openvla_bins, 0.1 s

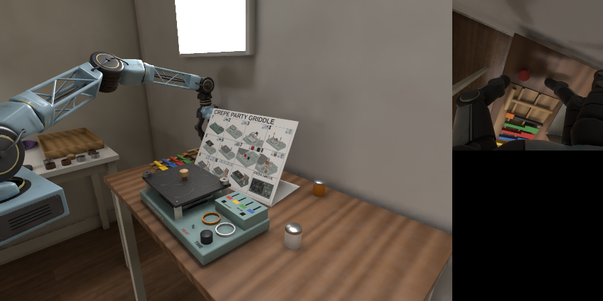R -86 -69 1399, 9 92 38, 85 13 -51, 70, tips 0 -48 176, 30 124 157, 0 46 178, -30 124 157. Base. Camera 484, -3 -94 -34

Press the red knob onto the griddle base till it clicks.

128 128 128 128 128 128 117 128 128 128 128 128 128 128 128 128 128 128 128 128 128 128
